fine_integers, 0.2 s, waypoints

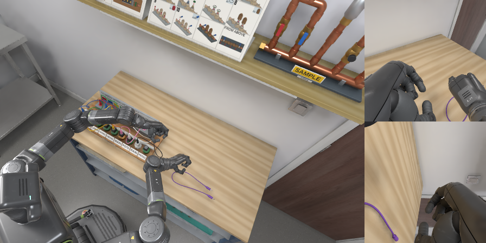R 670 -187 972, 34 -68 -65, 94 28 19, 8, tips 17 31 106, 18 64 108, 7 43 74, -10 40 66, -22 39 59. L 627 -17 1083, -3 -68 -73, -100 4 0, 8, tips 18 -31 106, 18 -63 108, 6 -44 74, -10 -40 66, -21 -39 60. Base. Camera 291 -411 2035, 43 36 -83, 75 -65 10
67045,-18694,97151,14613,18014,-4469,754,1745,3093,10609,1788,6351,10761,659,4341,7417,-953,4045,6555,-2170,3920,5930,62682,-1667,108309,17378,-18146,6826,760,1767,-3082,10612,1797,-6315,10795,630,-4369,7447,-988,-4013,6603,-2135,-3911,5964,0,0,0

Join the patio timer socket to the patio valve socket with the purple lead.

67075,-18490,94918,14568,18256,-5086,792,1746,3048,10694,1716,6337,10750,657,4342,7428,-953,4046,6561,-2157,3921,5941,62664,-1681,108243,17382,-18150,6815,724,1755,-3021,10562,1756,-6309,10725,626,-4370,7458,-999,-4005,6573,-2062,-3884,5909,-15,10,4
